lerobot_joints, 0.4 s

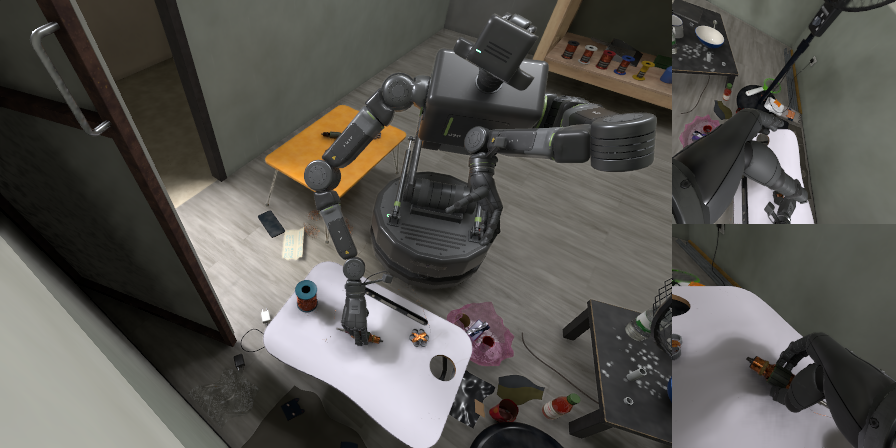R joints 64 37 -79 72 -14 -20 98, 636 -183 286, 19 25 -95, 98 7 21, 28, tips 15 23 124, 23 67 125, 6 65 126, -10 42 56, -22 42 51. L joints 145 2 -111 141 61 -105 -119, 479 15 714, 77 -48 -42, -33 -86 38, 96, tips 15 12 123, 21 -106 124, 4 -106 125, -13 -107 122, -28 -104 102. Torso joints 19. Camera 1119 -167 1401, -62 -15 -77, -25 97 1
{"right_j1.pos": 64.0, "right_j2.pos": 37.3, "right_j3.pos": -78.8, "right_j4.pos": 72.4, "right_j5.pos": -14.4, "right_j6.pos": -20.2, "right_j7.pos": 98.5, "right_grip.pos": 29, "right_thumb_x.pos": 15.1, "right_thumb_y.pos": 23.3, "right_thumb_z.pos": 124.1, "right_index_x.pos": 23.5, "right_index_y.pos": 67.1, "right_index_z.pos": 125.3, "right_middle_x.pos": 6.0, "right_middle_y.pos": 65.0, "right_middle_z.pos": 125.7, "right_ring_x.pos": -10.0, "right_ring_y.pos": 42.5, "right_ring_z.pos": 56.1, "right_little_x.pos": -21.8, "right_little_y.pos": 41.7, "right_little_z.pos": 50.6, "left_j1.pos": 145.0, "left_j2.pos": 2.5, "left_j3.pos": -110.9, "left_j4.pos": 141.1, "left_j5.pos": 61.2, "left_j6.pos": -104.9, "left_j7.pos": -118.6, "left_grip.pos": 100, "left_thumb_x.pos": 15.0, "left_thumb_y.pos": 12.0, "left_thumb_z.pos": 123.1, "left_index_x.pos": 21.1, "left_index_y.pos": -105.6, "left_index_z.pos": 124.2, "left_middle_x.pos": 4.0, "left_middle_y.pos": -106.2, "left_middle_z.pos": 125.3, "left_ring_x.pos": -12.6, "left_ring_y.pos": -106.9, "left_ring_z.pos": 121.5, "left_little_x.pos": -28.1, "left_little_y.pos": -104.4, "left_little_z.pos": 102.2, "t1.pos": 18.7}

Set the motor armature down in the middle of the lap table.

{"right_j1.pos": 63.7, "right_j2.pos": 37.1, "right_j3.pos": -78.4, "right_j4.pos": 72.0, "right_j5.pos": -14.8, "right_j6.pos": -20.0, "right_j7.pos": 98.6, "right_grip.pos": 14, "right_thumb_x.pos": 18.1, "right_thumb_y.pos": 58.3, "right_thumb_z.pos": 111.1, "right_index_x.pos": 22.4, "right_index_y.pos": 51.7, "right_index_z.pos": 120.9, "right_middle_x.pos": 5.4, "right_middle_y.pos": 49.4, "right_middle_z.pos": 118.6, "right_ring_x.pos": -10.2, "right_ring_y.pos": 41.8, "right_ring_z.pos": 56.3, "right_little_x.pos": -21.0, "right_little_y.pos": 40.9, "right_little_z.pos": 51.0, "left_j1.pos": 145.0, "left_j2.pos": 2.5, "left_j3.pos": -110.9, "left_j4.pos": 141.1, "left_j5.pos": 61.2, "left_j6.pos": -104.9, "left_j7.pos": -118.6, "left_grip.pos": 100, "left_thumb_x.pos": 15.0, "left_thumb_y.pos": 11.9, "left_thumb_z.pos": 123.1, "left_index_x.pos": 21.1, "left_index_y.pos": -105.6, "left_index_z.pos": 124.2, "left_middle_x.pos": 4.0, "left_middle_y.pos": -106.2, "left_middle_z.pos": 125.3, "left_ring_x.pos": -12.6, "left_ring_y.pos": -106.9, "left_ring_z.pos": 121.5, "left_little_x.pos": -28.1, "left_little_y.pos": -104.4, "left_little_z.pos": 102.2, "t1.pos": 18.9}
